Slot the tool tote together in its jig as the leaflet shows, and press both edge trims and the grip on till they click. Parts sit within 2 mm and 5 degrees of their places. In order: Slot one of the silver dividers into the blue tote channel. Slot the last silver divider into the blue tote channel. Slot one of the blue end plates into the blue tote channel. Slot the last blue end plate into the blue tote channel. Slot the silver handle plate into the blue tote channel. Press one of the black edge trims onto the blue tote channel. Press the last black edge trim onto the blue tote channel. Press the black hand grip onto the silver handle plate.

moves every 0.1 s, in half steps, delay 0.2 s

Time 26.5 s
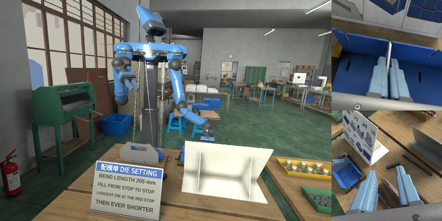C513 R455533528556564447431500428032e417561604 L573639534488566426401500517007e536578640

hold
hold
hold
L500502500500500500516
L500500500
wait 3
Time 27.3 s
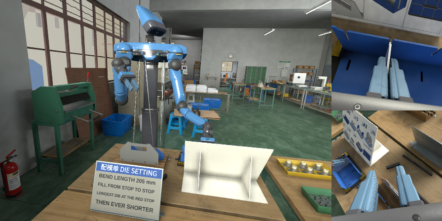C513 R455533528556564447431500428032e417561604 L573640534488566426401500516007e537578640

hold
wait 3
L499498502
hold
hold
L500498500
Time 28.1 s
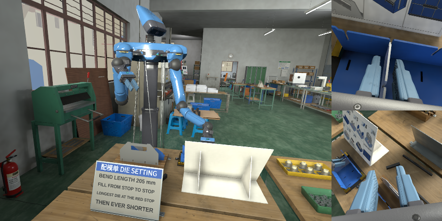C513 R455533528556564447431500428032e417561604 L573640534488566426401500516023e537578640

hold
L500496500
L499482502
L498464508500500500509
L486442512500506500500
L465430516500512500500
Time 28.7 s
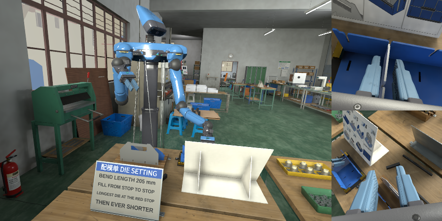C513 R455533528556564447431500428032e417561604 L573638534488566426401500516023e536579641

L433444518500522500500
L406468518502532501500
L396488516502536501500
L394498516500536500500
L393500518500536500500
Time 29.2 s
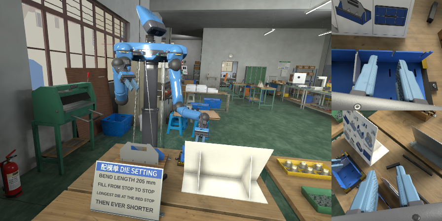C513 R455533528556564447431500428032e417561604 L557624539474567430406501535032e531581647

L395500518502538501500
L395500518502538501500
L394500520499536502500
L394500520499536502500
L395500518500538500500
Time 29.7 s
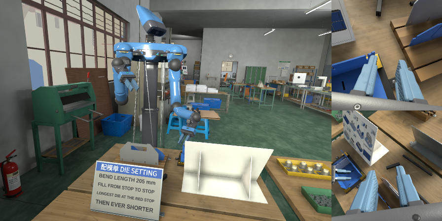C513 R455533528556564447431500428032e417561604 L528624544453568444424501565032e525582651

L397500519500536500500
L396500521501536503500
L398500521501536503500
L398500521500536500500
L399498519499536502500
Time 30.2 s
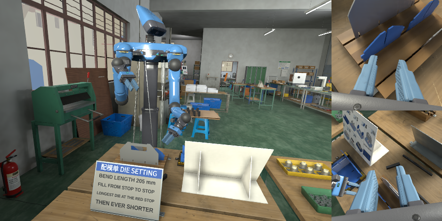C513 R455533528556564447431500428032e417561604 L502625549438568461447500585032e522582650

L398498521499536502500
L401500520499536502500
L401500520499536502500
L401500520501536503500
L403502521501536503500
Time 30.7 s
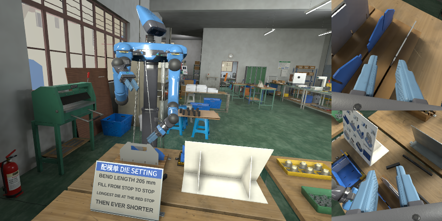C513 R455533528556564447431500428032e417561604 L471625555427567486482500598032e518581644

L405508521499534502500
L413518520499532502500
L441524512500522500500
L468526506500510500500
L489516503500504500500
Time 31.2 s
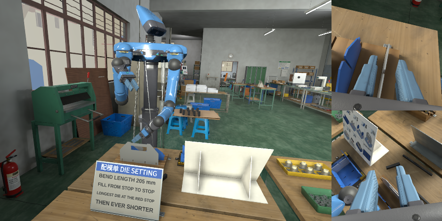C513 R455533528556564447431500428032e417561604 L446628561426566510514500599032e510577632

hold
L502500501
hold
hold
hold
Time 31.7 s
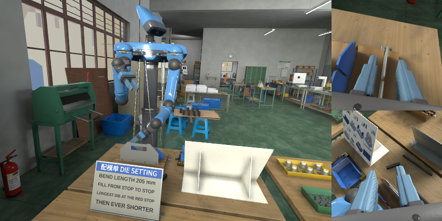C513 R455533528556564447431500428032e417561604 L443631561426566513517500599032e508575629

L496508499
L494518500
L489532503499500502500
L484542503
L487536502
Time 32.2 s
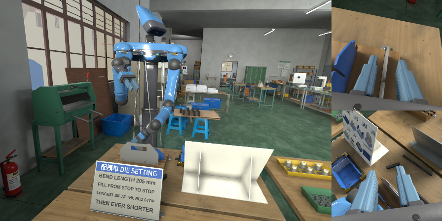C513 R455533528556564447431500428032e417561604 L442634561426566513517500599032e508575628

L491524501
hold
L499502502
hold
L500500500500500500468
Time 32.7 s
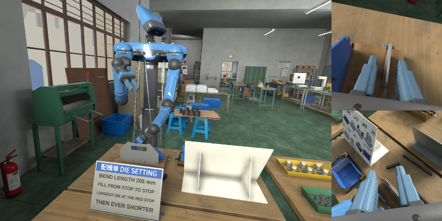C513 R455533528556564447431500428032e417561604 L439641562425565513517500599032e506573625

L500500500
hold
hold
hold
hold
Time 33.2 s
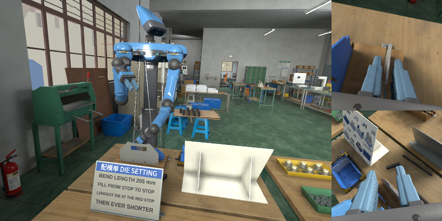C513 R455533528556564447431500428032e417561604 L439641562425565513517500599019e506573625

hold
hold
L500482500
L504462499500498500500
L520442496500492500500
L539430492500484500500
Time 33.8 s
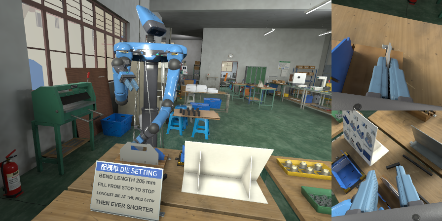C513 R455533528556564447431500428032e417561604 L439638562426566513517500599007e506574626

L564442485500474500500
L584462481500466500500
L593478478500462500500
L593486478500462500500
L592490477500462500500
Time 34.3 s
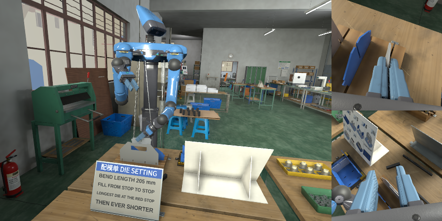C513 R455533528556564447431500428032e417561604 L456624558425566495494500600007e513579638

L592492477501460498500
L593492478501460498500
L595492479500462500500
L595492479500462500500
L596490477500462500500
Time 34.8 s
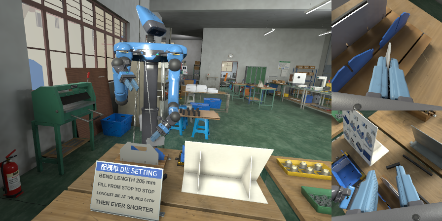C513 R455533528556564447431500428032e417561604 L481622552432566469458500591007e519582649

L596490477500462500500
L595492479500462500500
L597492481501462498500
L597490479501460498500
L597490479500460500500
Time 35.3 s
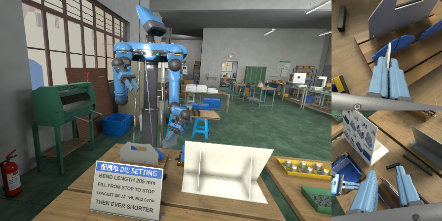C513 R455533528556564447431500428032e417561604 L508619546447566447429500570007e521583654

L599490480498462499500
L599490480498462499500
L599492482500462500500
L596500483500462500500
L590508483498464499500
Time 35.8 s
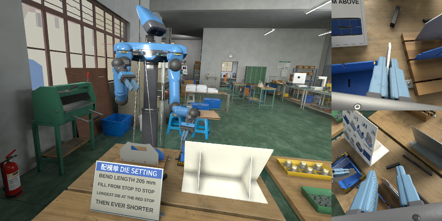C513 R455533528556564447431500428032e417561604 L535617540469566431408499540007e523583655

L565518488498474499500
L538526493501484498500
L518518497
L504506499500498500500
L499500502
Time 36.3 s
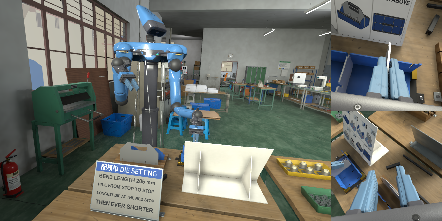C513 R455533528556564447431500428032e417561604 L553621537487566426401500517007e525583652

hold
hold
L500504500
L500506500499502497500
L500508500
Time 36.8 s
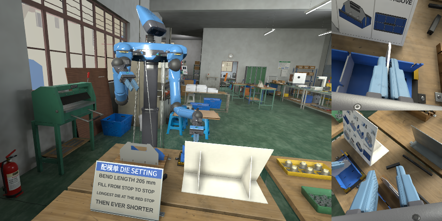C513 R455533528556564447431500428032e417561604 L553621537487565425401500517007e525583652

L499512502
L499514502
L499518502
L500524500
L500530500
